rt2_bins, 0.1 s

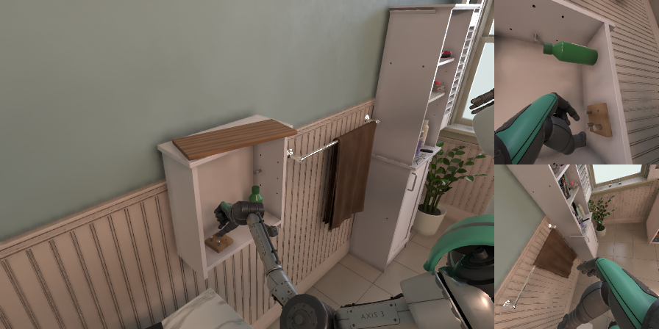R 245 -481 431, 74 36 -57, 12 -90 -41, 96, tips 15 -12 123, 21 106 124, 4 106 125, -13 107 122, -28 104 102. L 686 224 72, 48 39 -78, -65 76 -2, 12, tips 15 -28 124, 15 -68 126, 6 -44 74, -10 -40 66, -21 -39 60. Camera 46 685 704, 66 -60 -45, -68 -73 -2

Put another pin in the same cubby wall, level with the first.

0 128 128 128 128 128 128 0 128 128 128 128 128 128 128 128 128 128 128 128 128 128 128 128 129 126 130 128 128 223 128 128 128 128 128 128 128 128 128 128 128 128 128 128 128
